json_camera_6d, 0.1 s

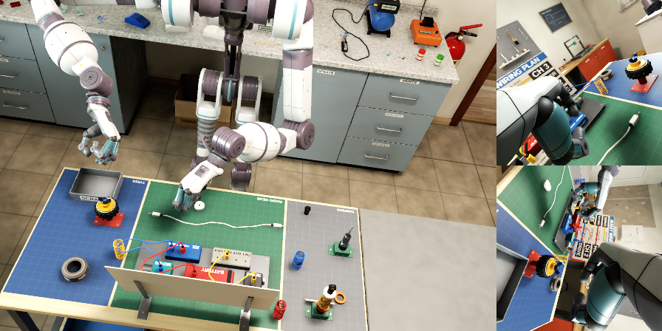R -499 -19 1409, -51 86 -5, 83 47 -31, 12, tips 24 36 133, 26 81 135, 9 54 92. L -198 134 1441, -28 81 52, 50 -34 79, 12, tips 24 -36 133, 26 -81 135, 8 -54 93. Base. Camera 1293, 10 -66 -74
{"right": {"position": [-0.499, -0.019, 1.409], "rotation": [0.243, 0.202, 0.949, 0.828, 0.467, -0.312], "gripper": 0.012, "thumb": [0.024, 0.036, 0.133], "index": [0.026, 0.081, 0.135], "middle": [0.009, 0.054, 0.092]}, "left": {"position": [-0.198, 0.134, 1.441], "rotation": [-0.819, -0.483, 0.310, 0.502, -0.342, 0.794], "gripper": 0.012, "thumb": [0.024, -0.036, 0.133], "index": [0.026, -0.081, 0.135], "middle": [0.008, -0.054, 0.093]}, "base": [0.000, 0.000, 0.000]}

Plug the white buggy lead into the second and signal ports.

{"right": {"position": [-0.499, -0.018, 1.410], "rotation": [0.243, 0.201, 0.949, 0.828, 0.467, -0.311], "gripper": 0.012, "thumb": [0.024, 0.035, 0.133], "index": [0.026, 0.081, 0.135], "middle": [0.009, 0.055, 0.092]}, "left": {"position": [-0.219, 0.125, 1.451], "rotation": [-0.837, -0.527, 0.144, 0.410, -0.430, 0.804], "gripper": 0.012, "thumb": [0.024, -0.036, 0.133], "index": [0.025, -0.081, 0.135], "middle": [0.009, -0.054, 0.092]}, "base": [0.000, 0.000, 0.000]}
